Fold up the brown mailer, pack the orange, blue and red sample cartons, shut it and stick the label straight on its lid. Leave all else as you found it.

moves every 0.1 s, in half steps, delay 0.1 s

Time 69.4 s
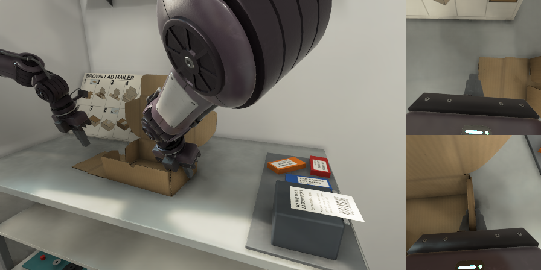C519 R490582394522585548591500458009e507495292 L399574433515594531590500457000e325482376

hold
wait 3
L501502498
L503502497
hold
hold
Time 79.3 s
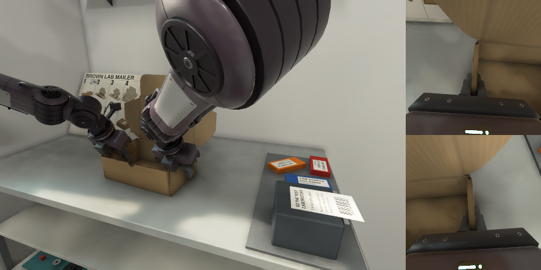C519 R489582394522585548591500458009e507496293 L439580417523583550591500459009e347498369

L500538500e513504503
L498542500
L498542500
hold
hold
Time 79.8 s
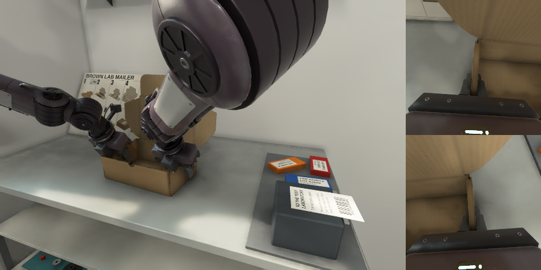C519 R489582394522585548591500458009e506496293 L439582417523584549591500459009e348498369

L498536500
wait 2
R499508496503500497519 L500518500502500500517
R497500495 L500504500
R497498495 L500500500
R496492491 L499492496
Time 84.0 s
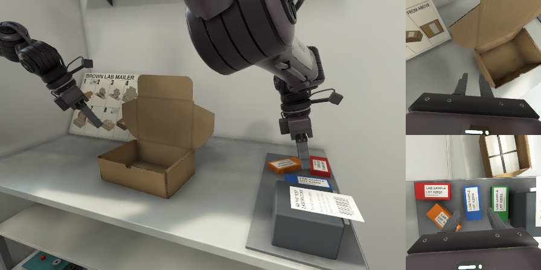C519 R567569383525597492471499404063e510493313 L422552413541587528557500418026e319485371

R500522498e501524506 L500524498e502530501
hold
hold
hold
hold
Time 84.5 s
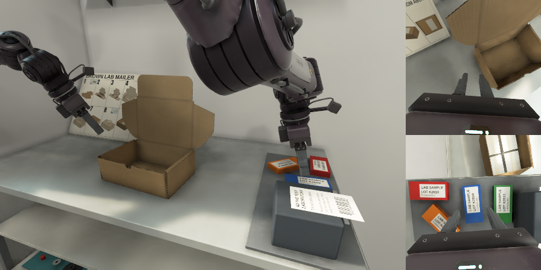C519 R567572383525597492471500404063e510497313 L422555413541587528557500418026e319489371

hold
R506514499500498500500
R514528497502496500500
R516532496
R511530495
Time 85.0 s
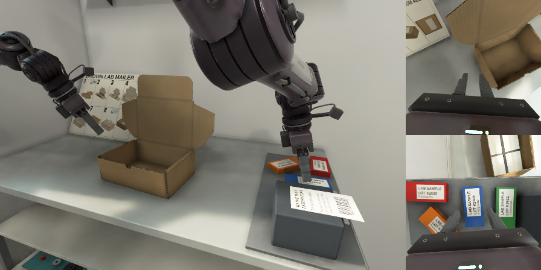C519 R570577383525597493472500404063e511495315 L422555413541587528557500418026e319489371

R505528497
R503524495
R503512495
hold
hold
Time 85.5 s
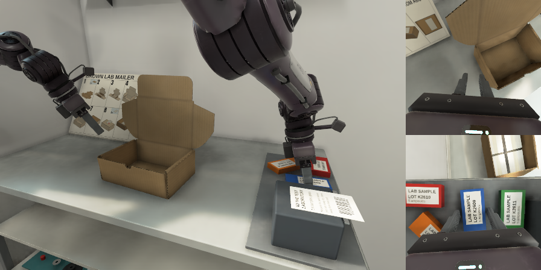C519 R572583382525597493473500404063e511493318 L422555413541587528557500418026e319489371

R498498499500500500494
R498498499
hold
R497496497500500500494
hold
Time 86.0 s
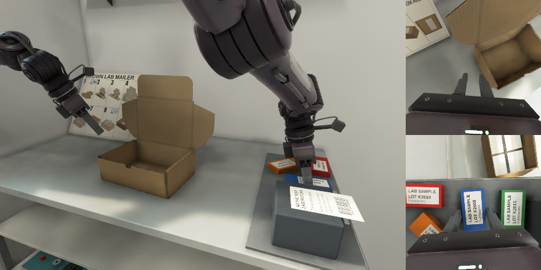C519 R572583382525597493473500404052e511493318 L422555413541587528557500418026e319489371

R499498496500500500494
hold
hold
R496492499500500500504
R488468503
R482438502
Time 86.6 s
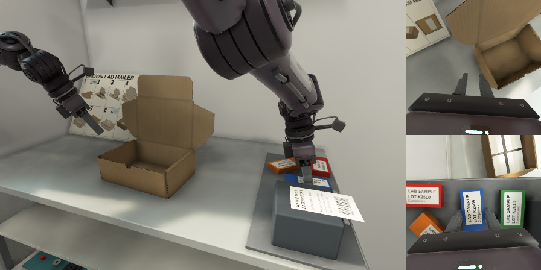C519 R571580383525597493473500404050e511494317 L422555413541587528557500418026e319489371

R476414502
R474408502
R484442500
R494482499
hold
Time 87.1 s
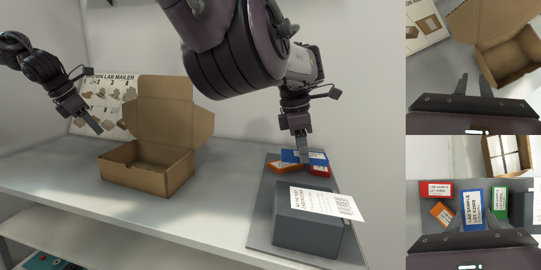C519 R566563383525597493473500404050e509498312 L422555413541587528557500418026e319489371

hold
L500498498
hold
R497496497
R497496495
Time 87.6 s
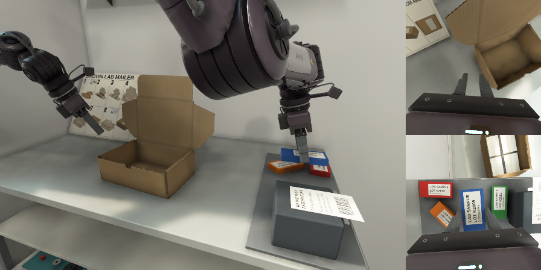C519 R566563384525597493473500404050e508498312 L422555413541587528557500418026e319489371

hold
hold
hold
R454488489502498500500
R412476478502494500500
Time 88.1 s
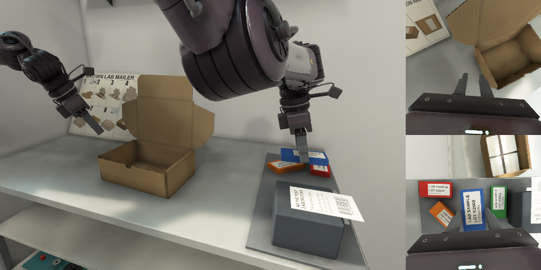C519 R560562382525597494474501403050e506501309 L423555413541587528557500418026e319489371

R397476474503482495500
R398482477507466494500
R399490481510452491500e465526430
R402492485512442491500
R404494484512436491500
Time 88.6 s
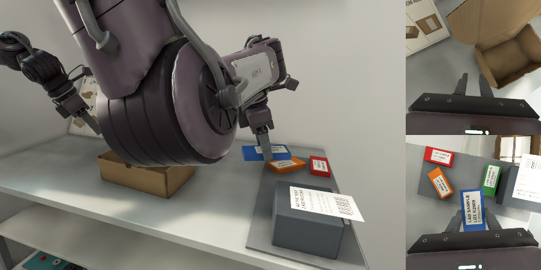C519 R535558377531594511509509401050e493511289 L422555413541587528557500418026e319489371

R400494487514436490500
R394494489514436490500
R391494491512436491500
R389496502508442492500
R390498514504450493500
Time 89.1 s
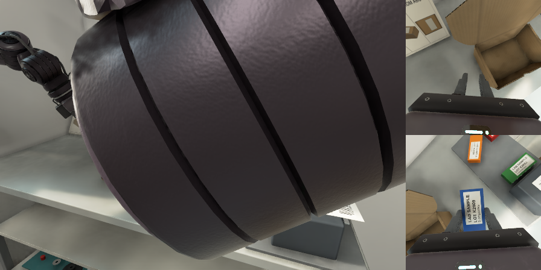C519 R506556376525589539564515424050e507502269 L422555413541587528557500418026e319489371

R396500529501462494500
R403502542497472495500e494516561
R407502549493478496500e473528576
R410504553491480496500e458534582
R410504555491482496500
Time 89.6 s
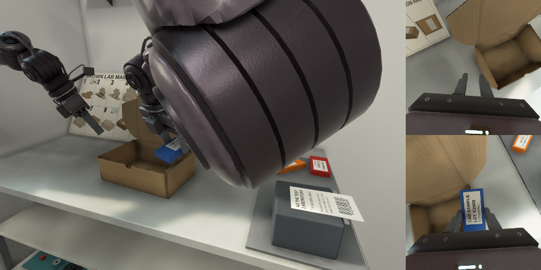C519 R479557388518589541583508444050e504506285 L422555413541587528557500418026e319489371

R410502555491484496500
R412502554491484496500
R416506551491484496500
R437530538489488498500
R461558524486492503500
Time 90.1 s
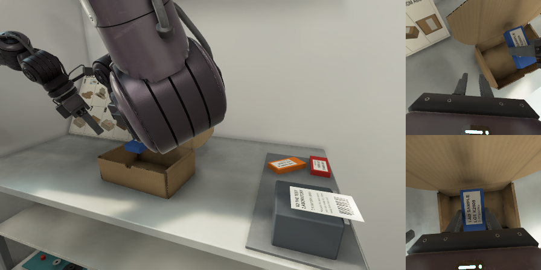C519 R455563404516593533590500457050e490510307 L422555413541587528557500418026e319489371

R482576511485496508500
R496582499485498508500
R501572496489500507500
R501554496
R503534497e505492513
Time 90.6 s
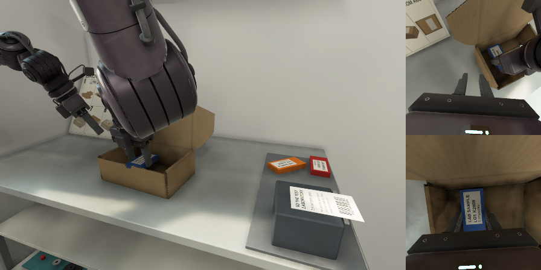C519 R453581405511597523591500458050e485509314 L422555413541587528557500418026e319489371

R503520497500500500514e507494511
R501508498500500500507
hold
R501498498
hold
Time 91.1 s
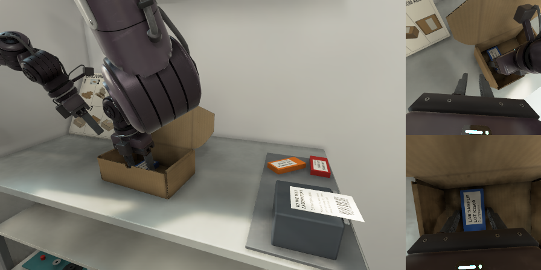C519 R454584405511597524591500458058e486508315 L422555413541587528557500418026e319489371

hold
R501494496
R500468492502500500500
R503440485506500499500
R518420479517500492500
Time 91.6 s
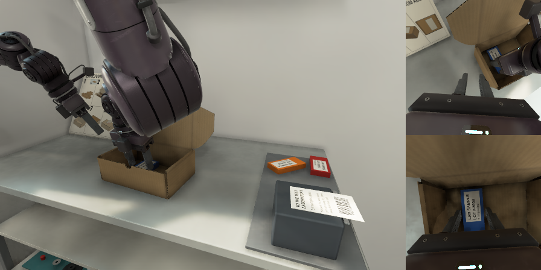C519 R454577403511596526591500458057e487509311 L422555413541587528557499418026e319489371

R535412473526502488500
R553424463527506491500
R567444455522510497500
R580470448513514501500e564476433
R587488442506518507500e546480425
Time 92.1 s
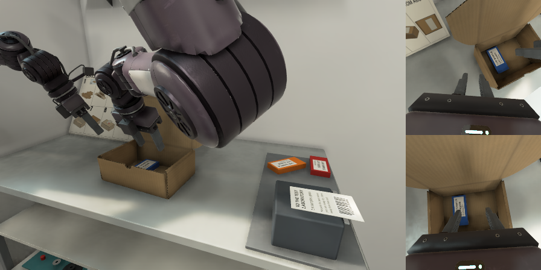C519 R472559391520588543587505450057e507504295 L422555413541587528557500418026e319489371

R587494442504518509500e532482418
R587494442504520509500
R587496442504522509500
R589494441504524509500
R586490446506534515500e508474432
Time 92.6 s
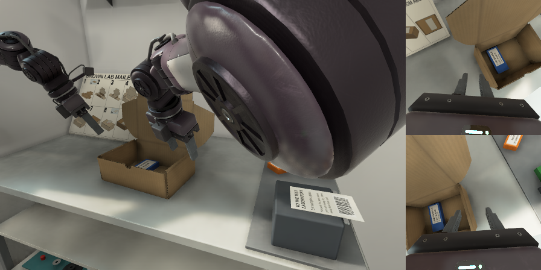C519 R494558377520588542575514435057e513498271 L422555413541587528557500418026e319489371

R581486452510546522500e496482441
R573484460510554526500e481498455
R560482467509556527500e468514471
R554480475509558527500e461522485
R548482478508554525500e461522493
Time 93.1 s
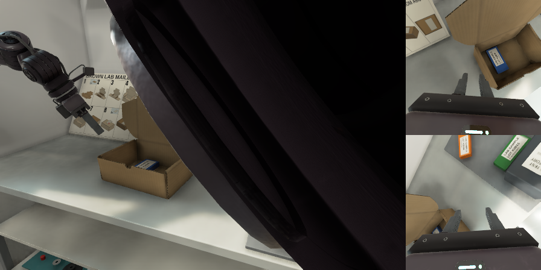C519 R513553366519589541529535411057e507498259 L422555413541587528557500418026e319489371

R529490485504534516500e475516500
Re493508504
R500498498500502500500
hold
B500499501
B500493509
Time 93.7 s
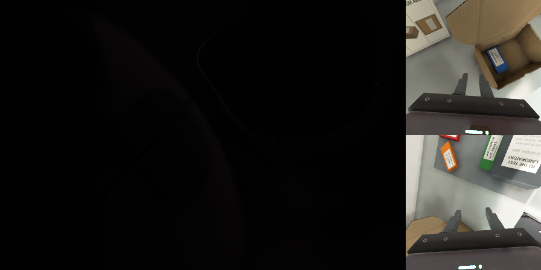C519 R517552365519590540512538408057e504500259 L422555413541587528557500418026e319489371

B500483525
B500471541
B500462553
B500456561
B500455564
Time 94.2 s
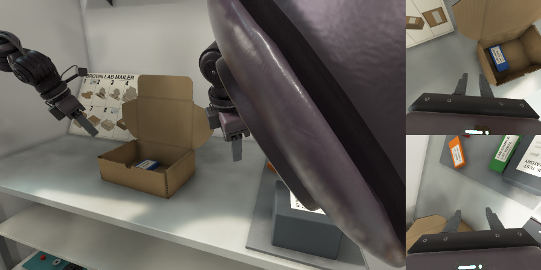C519 R520552374512590542527538412057e525499268 L418555406536587535570500429026e324489348

B501457561
B501463553
B500472541
B500483525
hold
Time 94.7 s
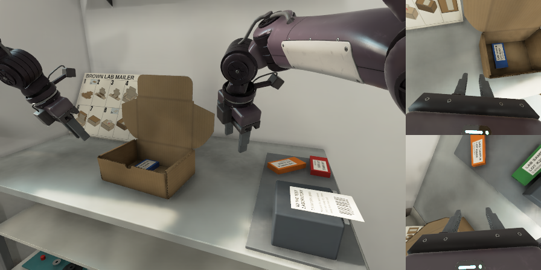C519 R521552385504590544542538418057e544500282 L416555399529587540581500442026e332489324

hold
hold
hold
hold
hold
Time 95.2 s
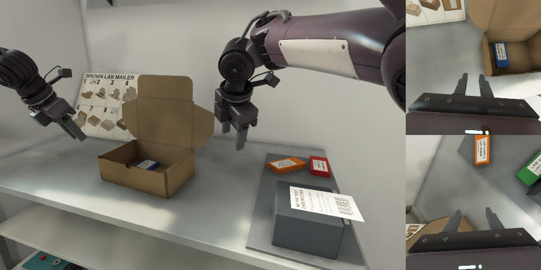C519 R520552386504590544543538418057e544500282 L415555399529587541582499442026e332489324

hold
hold
hold
R535508518491502496500
R575520537483504490500
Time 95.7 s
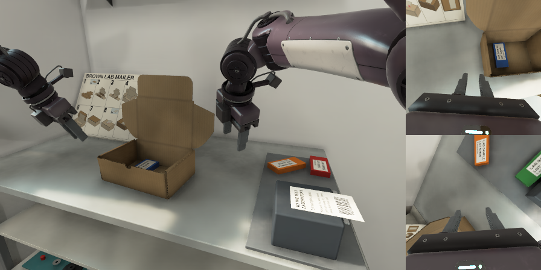C519 R521552386505590543543537418057e544501285 L415555399529587541582500442026e332489324

R587524547481506488500
R587522545479506489506
R584520541479504489500
R584520539481504488500
R584520541481506488500
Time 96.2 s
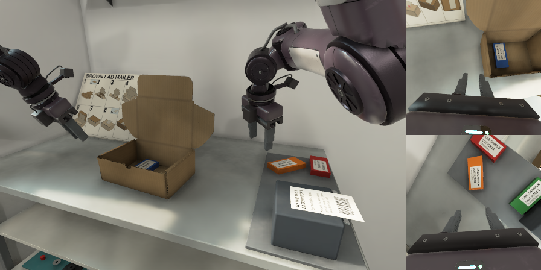C519 R546559399516596524542515411058e544500308 L415555399529587540582500442026e332489324

R580524540481504488500
R564544534486502491500
R546562522493502496500
R527542508497502497500
hold
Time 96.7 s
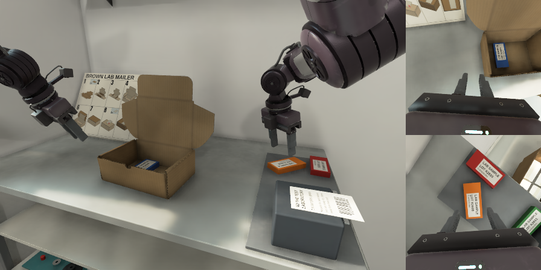C519 R564571408523597509539499408063e545495323 L415555399529587540582500442026e332489324

R498498499
R497498497502500500500
hold
hold
hold
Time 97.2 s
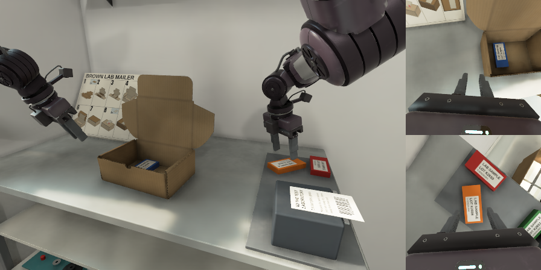C519 R564572408524597510539500408063e545495322 L415555399529587541582500442026e332489324

R500498498
R500498500
hold
hold
hold
R505514503
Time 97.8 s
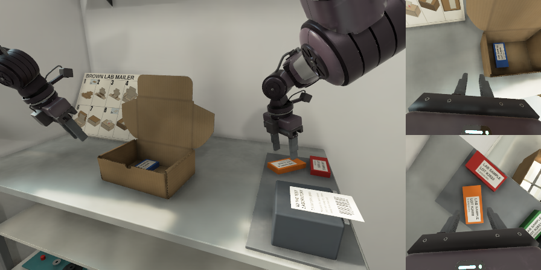C519 R564572408524597510539500408063e545495322 L415555399529587541582500442026e332489324

R510530508
R510534506
R507530504
R507526502
R506524499
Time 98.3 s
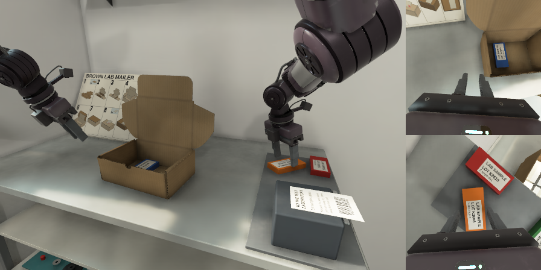C519 R567581410524597510539500408063e543494326 L415555399529587541582500442026e332489324

R503514497
hold
hold
R498498499500500500494
hold
hold
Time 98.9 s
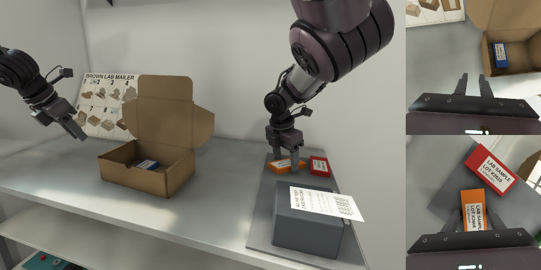C519 R567583410524597510539500408063e543494327 L415555399529587541582500442026e332489324

hold
hold
R500498498500500500494
hold
R500498498502500500494
